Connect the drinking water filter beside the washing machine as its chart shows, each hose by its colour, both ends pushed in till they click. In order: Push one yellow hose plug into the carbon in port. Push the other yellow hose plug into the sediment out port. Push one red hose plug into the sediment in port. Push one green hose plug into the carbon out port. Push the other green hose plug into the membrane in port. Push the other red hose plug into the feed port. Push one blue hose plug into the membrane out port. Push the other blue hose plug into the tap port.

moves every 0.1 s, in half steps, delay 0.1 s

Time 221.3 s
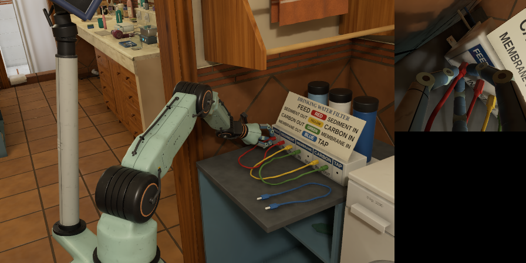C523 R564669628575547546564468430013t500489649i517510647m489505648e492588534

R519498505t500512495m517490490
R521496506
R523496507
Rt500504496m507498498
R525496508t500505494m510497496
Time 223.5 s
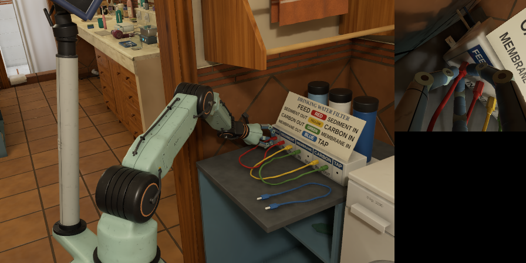C523 R565670628575547546563468429013t500488647i517510647m489505648e492589534

Rt500496500
Rt500504501m500501500
Rt500507501m502500499
hold
Rt500503500m502500499
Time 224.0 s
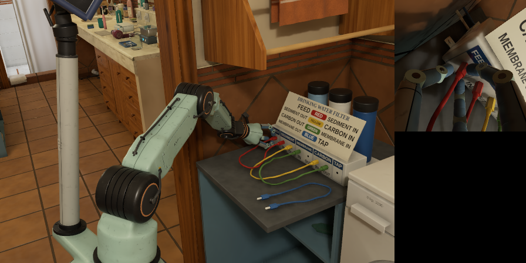C523 R565670628575547546563468429021t500481647i517510647m485507648e492589534

hold
hold
R488492487497500501500
R475484471492498503500
R459480452489496506500
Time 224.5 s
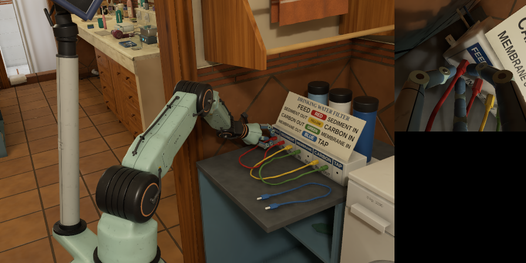C523 R563669626575548546564467430018t500484647i517510647m487507647e492587534

R446484434484494509500
R438490418475484509500
R433494407468474511500
R433496396463464511500
R435498393461456513500
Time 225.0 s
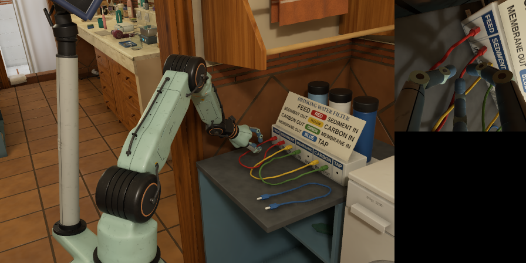C523 R547666605563563545576459449018t500484647i517510647m487507647e488565523

R438500390462448515500
R444502392464444516500
R454504394466442515500
R461504397471438514500
R469506398473434515500
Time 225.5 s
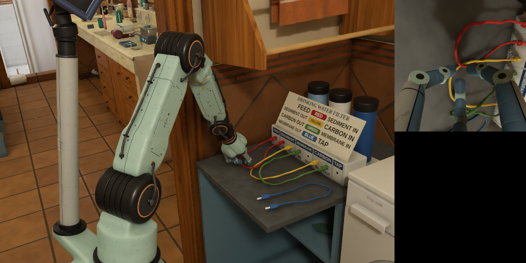C523 R531666576531584545592461508018t500484647i517510647m487507647e487545504

R477508401477432515500
R488506409481430516500
R499504420485428518500
R510502431489428517500
R517500440493426517500
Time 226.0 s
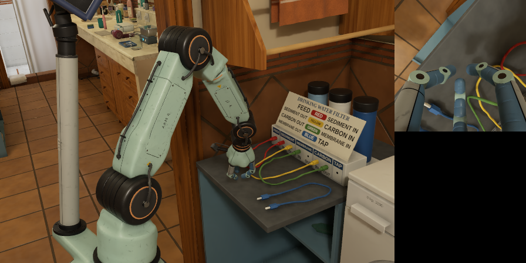C523 R526667552492593536570479569018t500484647i517510647m487507647e491540492

R524498449498426516500
R531498459502426518500
R537500467504426517500
R543500474506426517500
R547498480508428518500
